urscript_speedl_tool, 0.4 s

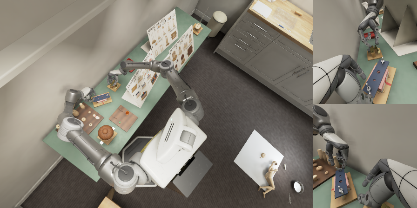R -142 1284 635, -16 80 -58, -96 0 27, 10, tips 15 32 134, 17 69 135, 7 47 80, -11 44 71. L -274 1294 504, 24 96 -14, -24 -8 -97, 27, tips 14 -21 134, 16 -81 136, 7 -47 80, -11 -43 71. Base. Camera 2151, 18 92 35, 98 -19 0

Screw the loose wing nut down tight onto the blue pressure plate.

speedl(in_tool([0.000, 0.000, 0.000, 0.00, 0.00, 0.00]), a=5) # right
rq_move(229) # right
set_thumb([0.000, 0.000, 0.000]) # right
set_index([0.000, 0.000, 0.000]) # right
set_middle([0.000, 0.000, 0.000]) # right
set_ring([0.000, 0.000, 0.000]) # right
speedl(in_tool([0.002, 0.000, -0.010, 0.00, 0.00, 0.00]), a=5) # left
rq_move(188) # left
set_thumb([0.000, 0.000, 0.000]) # left
set_index([0.000, 0.000, 0.000]) # left
set_middle([0.000, 0.000, 0.000]) # left
set_ring([0.000, 0.000, 0.000]) # left
set_base([0.000, 0.000, 0.000])
